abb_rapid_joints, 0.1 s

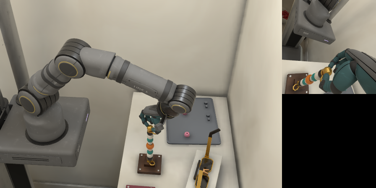R joints 27 33 16 78 11 101 -148, 428 -64 998, 0 0 -100, -72 69 0, 7, tips 15 26 90, 15 54 91, 5 36 60. Torso joints 541. Base. Camera 455 -868 1824, -6 76 -65, 100 7 0
MoveAbsJ [26.8,33.4,15.8,78.1,10.6,101.3,-147.9], vmax, fine, tool0;
g_MoveTo 7.0;
Set_thumb [14.6,25.6,89.8];
Set_index [15.3,54.0,90.7];
Set_middle [5.1,36.5,60.3];
Set_torso [540.7];
Set_base [0.0,0.0,0.0];

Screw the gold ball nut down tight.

MoveAbsJ [27.2,32.9,15.4,79.0,12.1,100.2,-146.0], vmax, fine, tool0;
g_MoveTo 0.0;
Set_thumb [15.6,37.6,84.8];
Set_index [16.3,42.0,85.7];
Set_middle [5.1,36.5,57.3];
Set_base [-0.1,0.0,0.0];
